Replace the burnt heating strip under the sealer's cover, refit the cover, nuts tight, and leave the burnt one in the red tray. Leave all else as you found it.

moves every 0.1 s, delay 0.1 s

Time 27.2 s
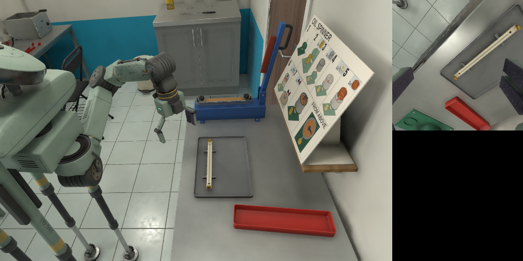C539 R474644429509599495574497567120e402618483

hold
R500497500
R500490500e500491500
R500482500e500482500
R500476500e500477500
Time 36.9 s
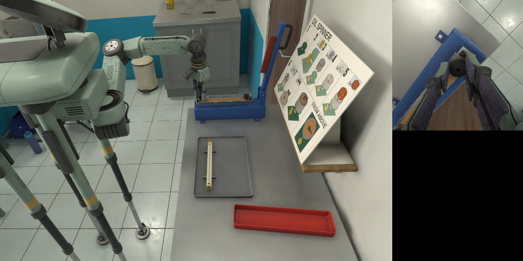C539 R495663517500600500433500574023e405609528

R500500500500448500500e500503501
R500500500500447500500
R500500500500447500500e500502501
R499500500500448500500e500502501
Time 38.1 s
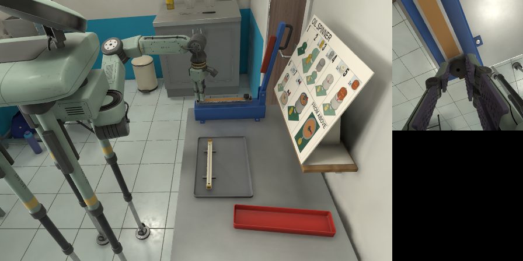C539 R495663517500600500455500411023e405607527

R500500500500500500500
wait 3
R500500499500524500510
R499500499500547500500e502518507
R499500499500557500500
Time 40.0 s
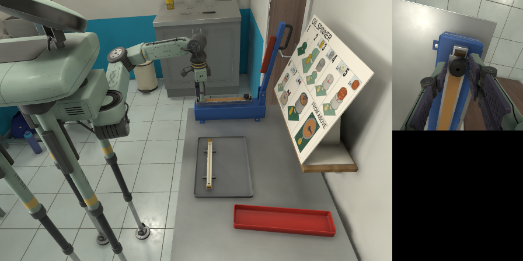C539 R495663517500600500495500600033e407619531

R500500500500556500500e500497499
R500499500500555500500e500499500
R500500500500556500500e499497499
R500500500500556500500e500503501
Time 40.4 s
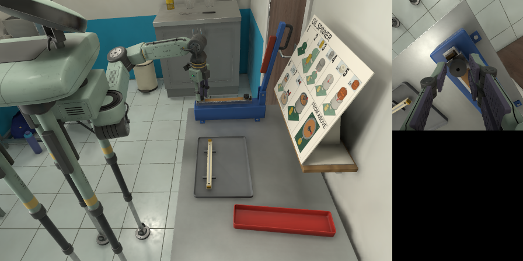C539 R495663517500600500571500571033e407619531

R500500500500557500500e500500500
R500500500500557500500e500499500
R500500500500556500500e500504501
R500500500500556500500e499497499
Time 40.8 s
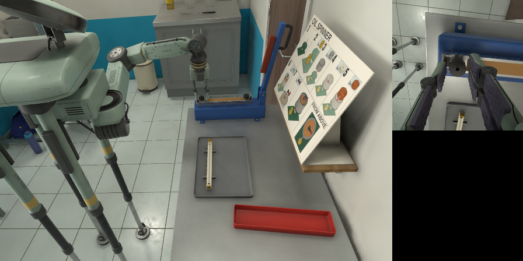C539 R495663517500600500600500495033e407619531

R500500500500556500500e499500500
R500500500500557500500e500503501
R500500500500556500500e499499500
R500500500500556500500e500500500
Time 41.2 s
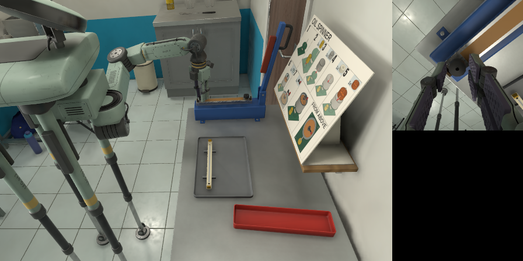C539 R495663517500600500564500423033e407620531

R500500500500548500488
R500500500500510500500e500504501
R500500500500468500500e497489497
R500500500500448500500
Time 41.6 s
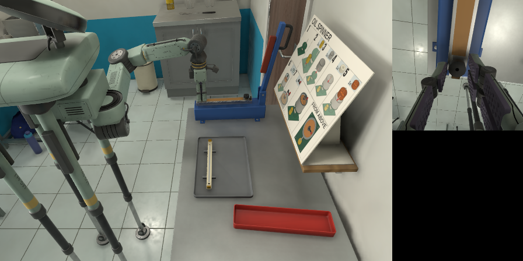C539 R495663517500600500513500401029e408621532

R500500499500443500500e496483495
R500500499500443500500e496479493
R500500499500444500496
R500500499500443500500
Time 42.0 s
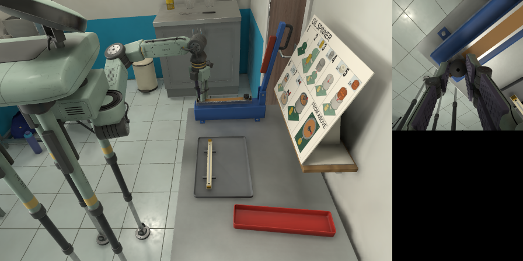C539 R495663517500600500580500440024e406613530

R500500499500443500500e499495498
R501500499500444500500
R501500499500444500500e500499500
R501500499500444500500
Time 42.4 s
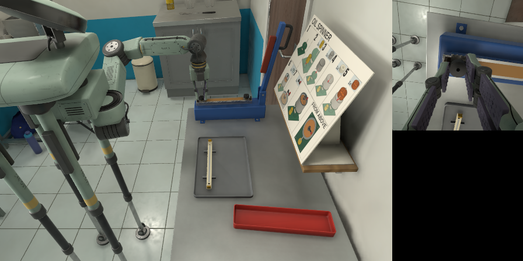C539 R494663517500600500598500520024e405609528

R501500499500445500500e500504502
R501500500500445499500
R501500500500444499500e499501500
R501500500500443500500e500500500
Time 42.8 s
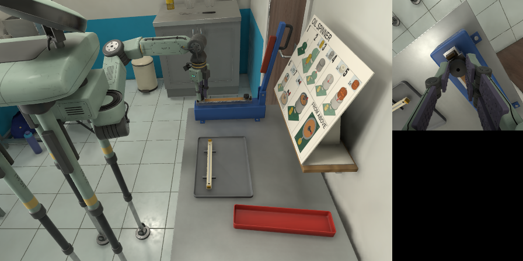C539 R494663517500600500552500585024e405609528

R500500500500444500500e501503501
R500500500500443500500e500502501
R500500500500444500500
R500500500500444500500e500500500
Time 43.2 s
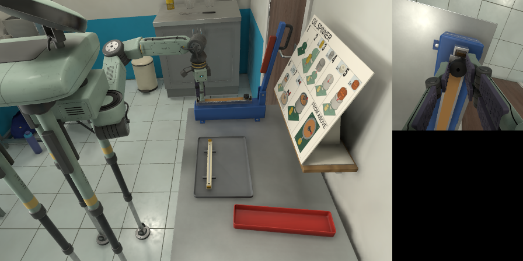C539 R495663517500600500472500596024e405610528

R500500500500444500500e500503501
R500500500500443500500e500503501
R499500500500443500500
R499500500500444500500e500501500
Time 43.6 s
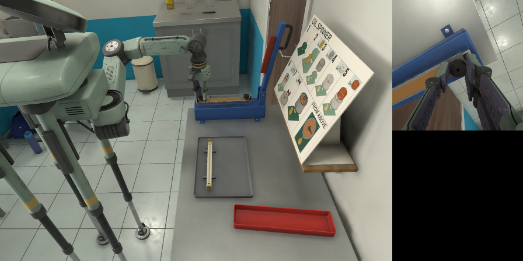C539 R495663517500600500410500544024e405610528

R499500500500443500500
R499500500500444500500e501504502
R499500499500444500500
R499500499500444500500
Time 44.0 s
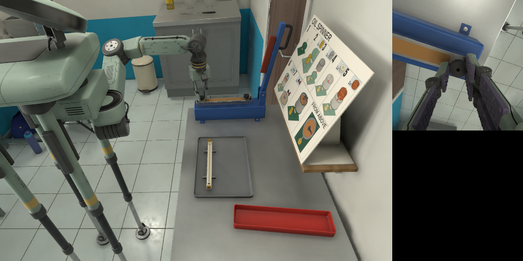C539 R495663517500600500407500463024e405610528

R499500499500448500500e499489495
R499500499500467500500
hold
hold
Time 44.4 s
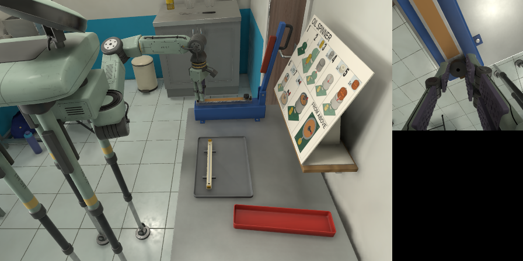C539 R495663517500600500454500411024e405606527

hold
R500500500500500500500
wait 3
R500500499500524500510
R499500499500547500509
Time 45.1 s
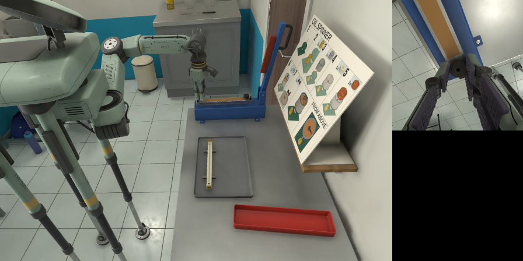C539 R495663517500600500455500411024e405606527

R499500499500557500500e502521508
R500500500500556500500
R500500500500556501500e505515505
R501501500500556501500
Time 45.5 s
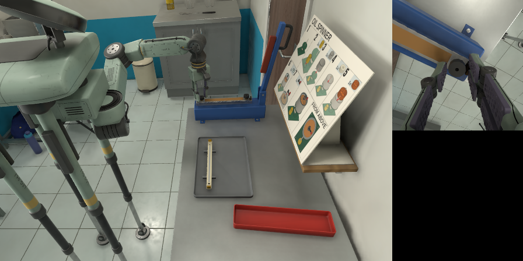C539 R494663517500600500406500466033e406615530

R500500500500556500500e503513504
R500500500500556500500e499500500
R500500500500556500500e500500500
R500500500500557500500e500500500
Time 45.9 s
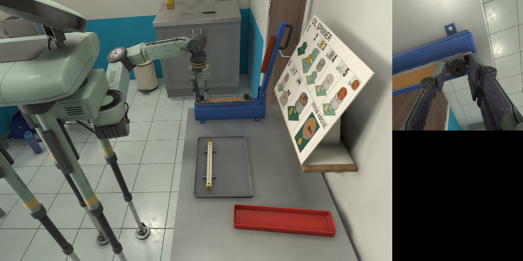C539 R495663517500600500411500546033e407619531

R500500500500556500500e500497499
R500500500500556500500
R500500500500556500500e500500500
R500501500500555500500e500497499
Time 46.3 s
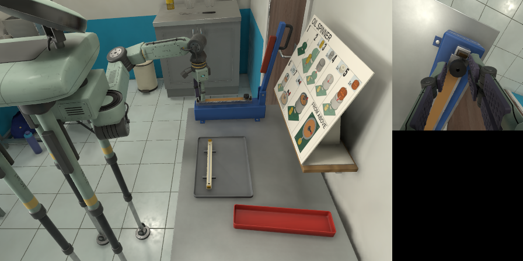C539 R495663517500600500475500597033e407620532

R499500500500556500500e501500500
R500500500500556500500e500499500
R500500500500556500500e501500500
R500500500500556500500e499496499
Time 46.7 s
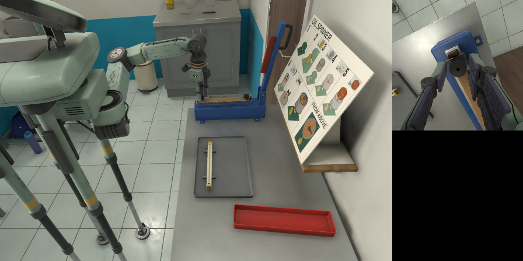C539 R495663517500600500555500584033e407619531

R500500500500556500500e500500500
R500500500500557500500e501503501
R500501500500557500500e500498499
R500500500500557500500e500500500
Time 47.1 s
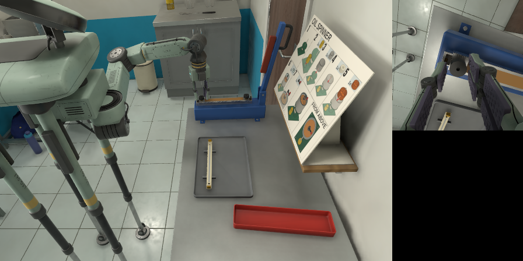C539 R495663517500600500599500516033e407620531

R500500500500556500500e500500500
R500500500500556500500e500499500
R500500500500556500500e501504501
R500500500500556500500e500503501
